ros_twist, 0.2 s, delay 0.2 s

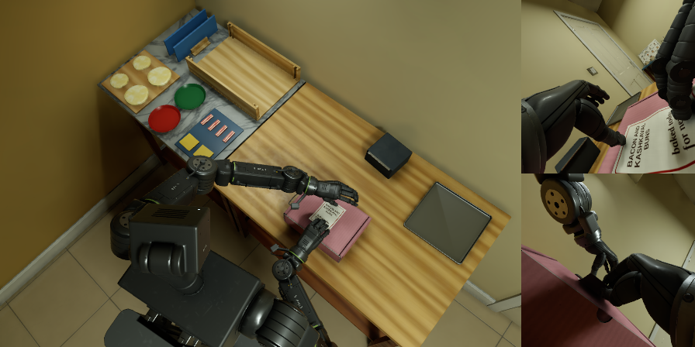R 439 -139 101, 83 -15 -53, 52 -8 85, 0, tips 13 34 103, 18 45 104, 4 45 105, -10 43 102, -23 43 92. L 534 -179 119, 18 -64 -75, -19 72 -67, 68, tips 11 -1 105, 18 -82 105, 3 -82 105, -10 -82 102, -22 -79 90. Base. Camera 10 -269 1382, 34 28 -90, 51 -86 -7

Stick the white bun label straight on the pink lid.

right_twist: {linear: {x: 0.000, y: 0.000, z: 0.000}, angular: {x: 0.00, y: 0.00, z: 0.00}}
right_gripper: {position: 0.000}
right_thumb: {thumb_x: 0.000, thumb_y: 0.000, thumb_z: 0.000}
right_index: {index_x: 0.000, index_y: 0.000, index_z: 0.000}
right_middle: {middle_x: 0.000, middle_y: 0.000, middle_z: 0.000}
right_ring: {ring_x: 0.000, ring_y: 0.000, ring_z: 0.000}
right_little: {little_x: 0.000, little_y: 0.000, little_z: 0.000}
left_twist: {linear: {x: 0.000, y: 0.000, z: 0.000}, angular: {x: 0.00, y: 0.00, z: 0.00}}
left_gripper: {position: 0.075}
left_thumb: {thumb_x: 0.005, thumb_y: 0.008, thumb_z: 0.000}
left_index: {index_x: 0.000, index_y: 0.000, index_z: 0.000}
left_middle: {middle_x: 0.000, middle_y: 0.000, middle_z: 0.000}
left_ring: {ring_x: 0.000, ring_y: 0.000, ring_z: 0.000}
left_little: {little_x: 0.000, little_y: 0.000, little_z: 0.000}
cmd_vel: {linear: {x: 0.000, y: 0.000}, angular: {z: 0.00}}
